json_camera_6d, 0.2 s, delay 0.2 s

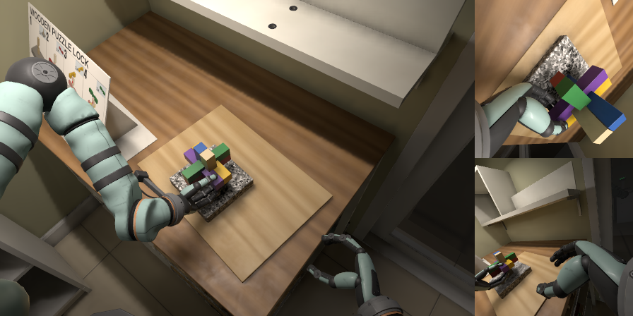R 145 168 593, -71 -13 69, 53 -74 41, 45, tips 13 10 104, 18 68 105, 4 69 105. L -53 55 768, 75 -58 33, -3 -53 -85, 29, tips 12 -19 104, 17 -61 105, 3 -61 105. Base. Camera 1507, -6 -55 -84
{"right": {"position": [0.145, 0.168, 0.593], "rotation": [-0.460, -0.661, -0.593, 0.532, -0.740, 0.412], "gripper": 0.045, "thumb": [0.013, 0.010, 0.104], "index": [0.018, 0.068, 0.105], "middle": [0.004, 0.069, 0.105]}, "left": {"position": [-0.053, 0.055, 0.768], "rotation": [-0.665, -0.620, 0.416, -0.033, -0.533, -0.846], "gripper": 0.029, "thumb": [0.012, -0.019, 0.104], "index": [0.017, -0.061, 0.105], "middle": [0.003, -0.061, 0.105]}, "base": [0.000, 0.000, 0.000]}

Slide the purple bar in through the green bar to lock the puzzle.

{"right": {"position": [0.145, 0.168, 0.593], "rotation": [-0.460, -0.661, -0.593, 0.532, -0.740, 0.412], "gripper": 0.046, "thumb": [0.013, 0.010, 0.104], "index": [0.018, 0.068, 0.105], "middle": [0.004, 0.069, 0.105]}, "left": {"position": [-0.061, 0.061, 0.765], "rotation": [-0.665, -0.620, 0.416, -0.033, -0.532, -0.846], "gripper": 0.037, "thumb": [0.013, -0.013, 0.104], "index": [0.018, -0.065, 0.105], "middle": [0.004, -0.066, 0.105]}, "base": [0.000, 0.000, 0.000]}
